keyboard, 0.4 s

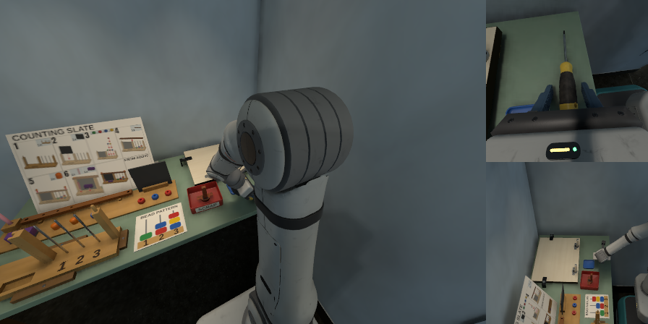R 56 492 472, 59 77 24, 39 -1 -92, 56. Base. Camera 515, 0 58 82, 100 0 0

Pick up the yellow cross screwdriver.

> d2 f4 w1
